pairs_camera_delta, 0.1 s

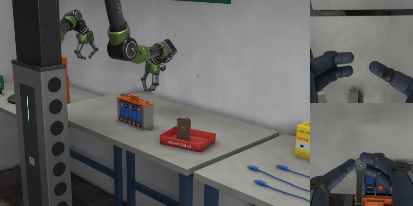R -35 -70 2344, -20 96 20, 70 29 -65, 8, tips 0 -17 145, 12 6 144, -12 10 144. L -370 -240 2516, 0 96 27, 80 -16 58, 22, tips 0 20 130, 12 -19 131, -12 -19 131. Base. Camera 708, 0 -96 -27

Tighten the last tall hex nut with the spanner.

R: position x=+15 y=+7 z=-23 rotation rx=-0.4 ry=+8.4 rz=+2.1 grip=-8 thumb thumb_x=+0 thumb_y=+29 thumb_z=-15 index index_x=+0 index_y=-13 index_z=-6 middle middle_x=+0 middle_y=-19 middle_z=-10 | L: position x=+0 y=+0 z=-1 rotation rx=+0.1 ry=+0.0 rz=+0.1 grip=+1 thumb thumb_x=+0 thumb_y=+0 thumb_z=+0 index index_x=+0 index_y=+0 index_z=+0 middle middle_x=+0 middle_y=+0 middle_z=+0 | base forward=+0 left=+0 turn_left=+0.0
